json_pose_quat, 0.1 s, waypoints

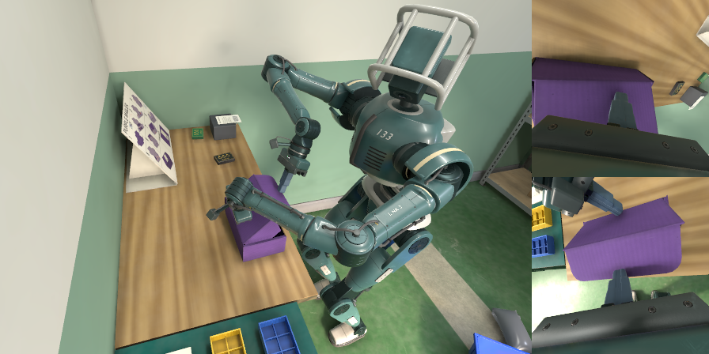R 384 -12 168, 39 23 -89, 14 -97 -19, 0. L 532 2 113, -9 -50 -86, 11 -86 49, 0. Base. Camera 686 692 832, -25 -73 -63, -96 28 6
{"right": {"position": [0.384, -0.012, 0.168], "rotation": [0.108, -0.971, -0.048, -0.206], "gripper": 0.000}, "left": {"position": [0.532, 0.002, 0.113], "rotation": [0.259, 0.963, 0.043, -0.058], "gripper": 0.000}, "base": [0.000, 0.000, 0.000]}

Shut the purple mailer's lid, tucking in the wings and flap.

{"right": {"position": [0.382, 0.000, 0.156], "rotation": [0.119, -0.972, -0.049, -0.196]}, "left": {"position": [0.533, 0.003, 0.111], "rotation": [0.258, 0.963, 0.039, -0.060]}}
